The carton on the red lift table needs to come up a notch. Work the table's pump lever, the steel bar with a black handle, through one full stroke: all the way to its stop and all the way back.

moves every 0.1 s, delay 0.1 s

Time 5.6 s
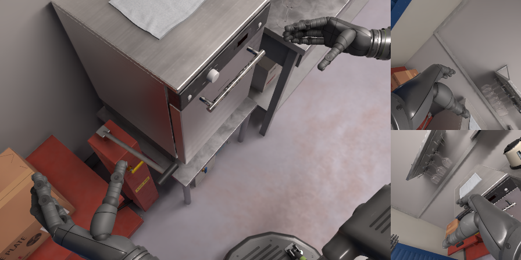C565 R556653370412505453453508588096t515488623i521606624m504606625r487607622l472604602e645720360 L457622288483503599599498517096t515512623i521394624m504394625r487393622l472396602e480645173

hold
R497501497501499500500
R493503493503499499500
R486508484507497499500
R478512475512495498500
R470518469515494497500
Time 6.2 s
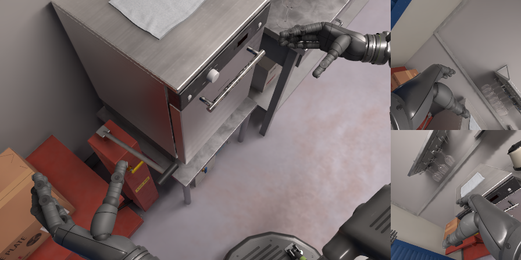C565 R552656366414509450450503587096t515488623i521606624m504606625r487607622l472604602e644720360 L457622288483503599599498517096t515512623i521394624m504394625r487393622l472396602e480645173

R467520466517493497500
R466522466518493497500
R466522467519493497500 L500499500
R466522469519493497500e473506503
R467523470518492497500
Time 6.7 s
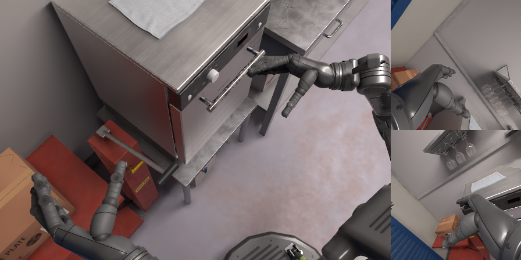C565 R536667349421529446440481578096t515488623i521606624m504606625r487607622l472604602e636723362 L457622288483503599599498517096t515512623i521394624m504394625r487393622l472396602e480645173

R467524472518492496500
R468524475518493496500
R469525476519493497500
R470526478518493497500
R470525480518493497500
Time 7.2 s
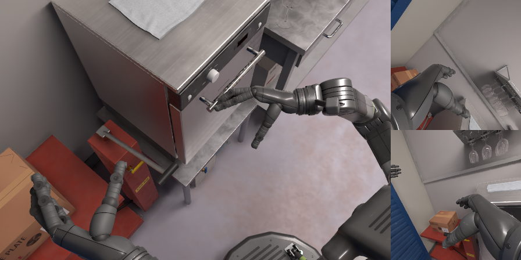C565 R519681335430551450429462559096t515488623i521606624m504606625r487607622l472604602e622725363 L457622288483503599599498517096t515512623i521394624m504394625r487393622l472396602e480645173

R470525482518493497500
R471527484518493497500
R472528486518493497500
R472528487518493497500e477501497 L501499501
R473528489518493497500e477500496
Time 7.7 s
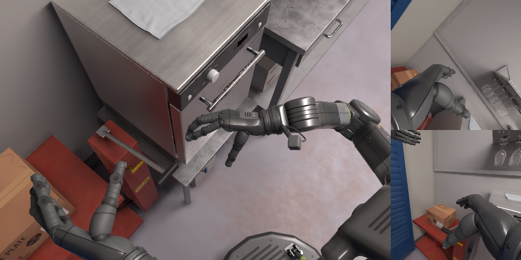C565 R504696327440569461420451535096t515488623i521606624m504606625r487607622l472604602e610725362 L457622288483503599599498517096t515512623i521394624m504394625r487393622l472396602e480645173

R473529491518493497500e479499497
R473529493519492497500e480496497
R474529495518493497500
R475530497518493497500
R477530498517493497500
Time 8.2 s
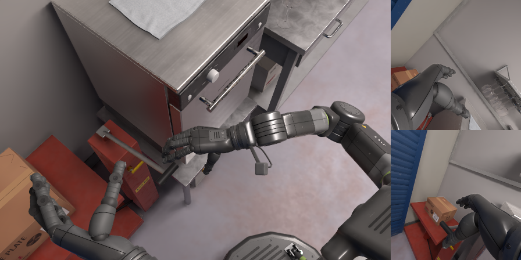C565 R490711324448583478414449508096t515488623i521606624m504606625r487607622l472604602e599724361 L457622288483503599599498517096t515512623i521394624m504394625r487393622l472396602e480645173

R478528499517493497500
R482523500513495498500
R488515501509497499500e491494500
R495508502505499499500e497494502
R499502501502499500500
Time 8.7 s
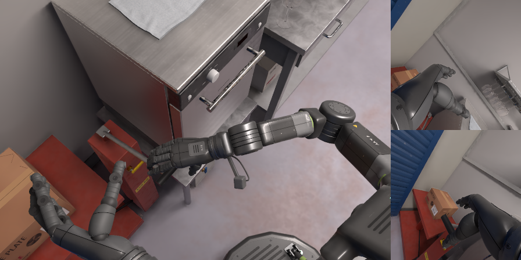C565 R481723324453588493412453489096t515488623i521606624m504606625r487607622l472604602e592722360 L456622288483503599599498517096t515512623i521394624m504394625r487393622l472396602e480645173

hold
hold
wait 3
R502498500
hold
R502498501
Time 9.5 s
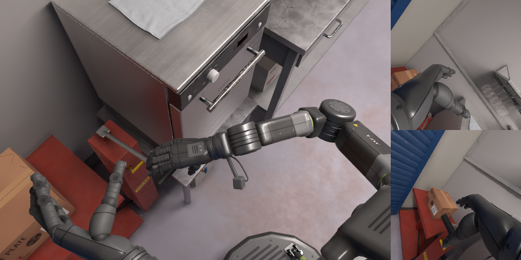C565 R481724324453588494413453488096t515488623i521606624m504606625r487607622l472604602e592721360 L457622288483503599599498517096t515512623i521394624m504394625r487393622l472396602e480645173

hold
hold
R500500500
R497505498e498496501
R493511497e496494501
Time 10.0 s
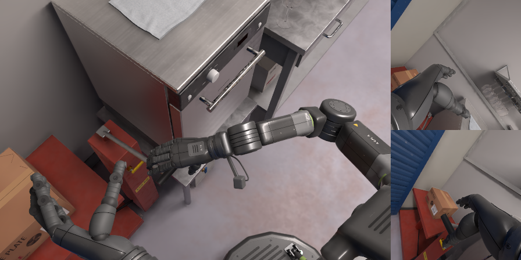C565 R481724324453588494413453488096t515488623i521606624m504606625r487607622l472604602e592720360 L457622288483503599599498517096t515512623i521394624m504394625r487393622l472396602e480645173

R486523495e492500497
R479535494e487503494
R477544494e486508491
R479547498e487506492
R487542499e493509492
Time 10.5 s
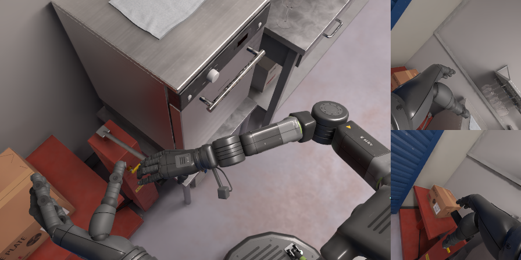C565 R472740322454588493412453488096t515488623i521606624m504606625r487607622l472604602e588720359 L456622288483503599599498517096t515512623i521394624m504394625r487393622l472396602e480645173

R496537499e499513492
R505539495
R511548492
R512559492
R510564494
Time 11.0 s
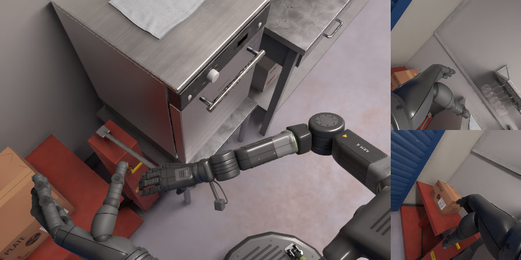C565 R471757320453588494413452488096t515488623i521606624m504606625r487607622l472604602e588728354 L457622288483503599599498517096t515512623i521394624m504394625r487393622l472396602e480645173

R507566497
R503564500
R501556503
R500546504
R500536504
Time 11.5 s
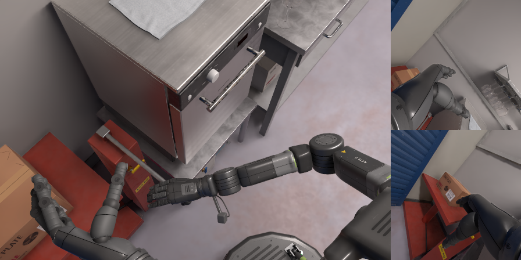C565 R474784317451587496414451487096t515488623i521606624m504606625r487607622l473607600e592742345 L457622288483503599599498517096t515512623i521394624m504394625r487393622l472396602e480645173

R500529504l499496502
R501523504l499495503
Rl498496503
Rl498495503
Rl498495503
Rl498494504
R501513503l497498502
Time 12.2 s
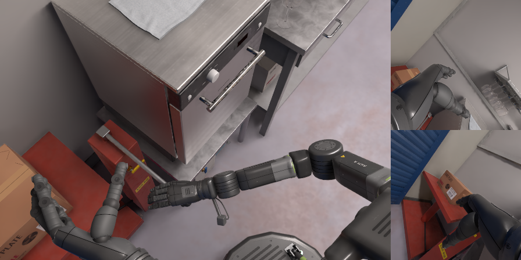C565 R474788317450586498415450486096t515488623i521606624m504606625r488607622l473606601e592745341 L457622288483503599599498517096t515512623i521394624m504394625r487393622l472396602e480645173

R502506503l497496503
R502493503l498493504
R502476503l499492505
R501463504l499493504
R498455506l499494503
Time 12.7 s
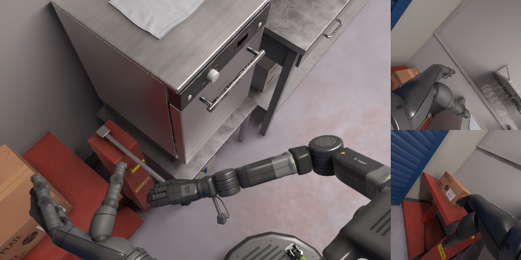C565 R474782317451587497414451486096t515488623i521606624m504606625r488607622l471603603e592742345 L457622288483503599599498517096t515512623i521394624m504394625r487393622l472396602e480645173

R495450508l499498501
R493448510l500502499e490471517
R492451511l501505497
R492456510l501505497
R500458507
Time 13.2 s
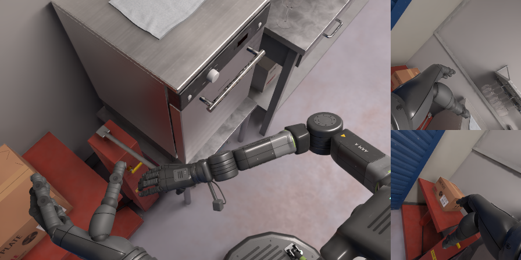C565 R470756320454589494412454487096t515488623i521606624m504606625r488607622l471601604e587727355 L456622288483503599599498517096t515512623i521394624m504394625r487393622l472396602e480645173

R511455503l501501500
R520449502l501500500
R525447503
R528449504l500501500
R528452504
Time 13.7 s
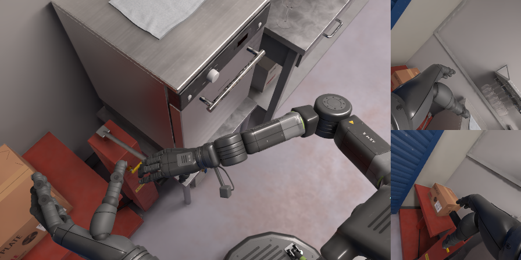C565 R475733322453588494413453488096t515488623i521606624m504606625r488607622l473602603e589714362 L457622289483503599599498517096t515512623i521394624m504394625r487393622l472396602e480645173

R523461502
R516472500
R509485499
hold
hold
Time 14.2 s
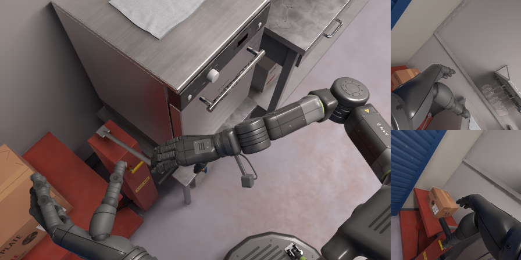C565 R485716323453588494413453488096t515488623i521606624m504606625r488607622l472604602e595704367 L457622288483503599599498517096t515512623i521394624m504394625r487393622l472396602e480645173

hold
hold
R501499500
hold
hold
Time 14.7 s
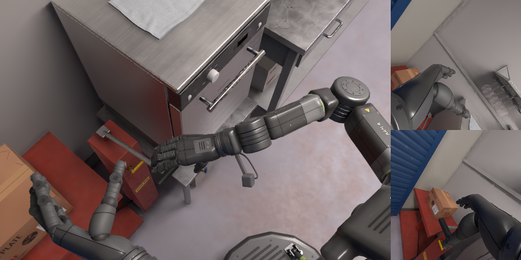C565 R485716323453588494413453488096t515488623i521606624m504606625r488607622l472604602e595704367 L457622288483503599599498517096t515512623i521394624m504394625r487393622l472396602e480645173

hold
hold
hold
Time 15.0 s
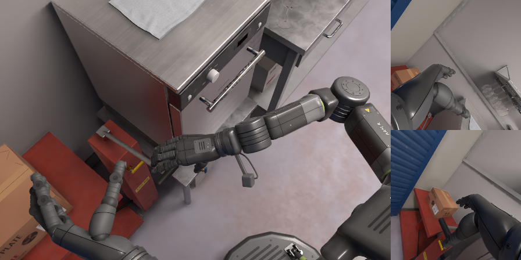C565 R485716323453588494413453488096t515488623i521606624m504606625r488607622l472604602e595704367 L457622288483503599599498517096t515512623i521394624m504394625r487393622l472396602e480645173

hold
hold
hold
hold
hold
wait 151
done
